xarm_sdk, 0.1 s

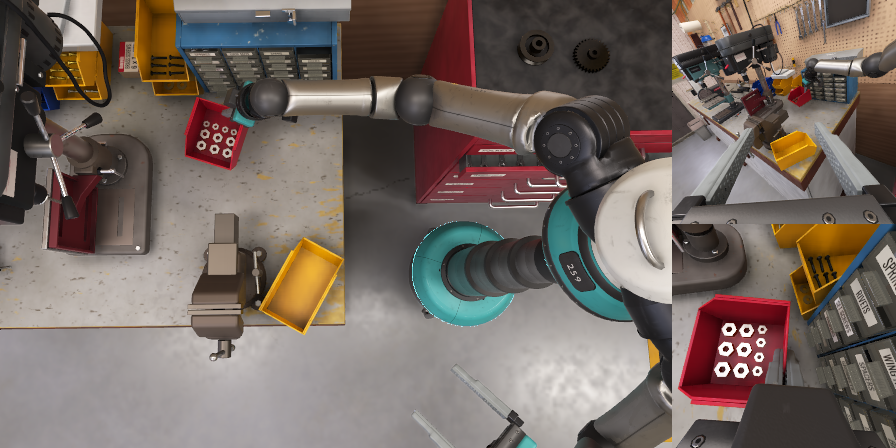R 467 -591 115, 37 -42 -83, -69 -72 6, 2. L 357 68 380, 34 -90 -26, -93 -30 -20, 80. Camera 426 -134 1140, -6 -13 -99, -90 44 0
right.set_servo_cartesian([467.4, -591.2, 114.8, 175.7, -33.7, -41.1])
right.set_gripper_position(25)
left.set_servo_cartesian([357.0, 67.8, 379.7, -143.3, -70.8, -107.4])
left.set_gripper_position(850)

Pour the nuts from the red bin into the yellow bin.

right.set_servo_cartesian([460.7, -575.8, 153.9, 170.2, -36.1, -31.9])
right.set_gripper_position(0)
left.set_servo_cartesian([356.7, 68.1, 379.8, -143.2, -70.8, -107.4])
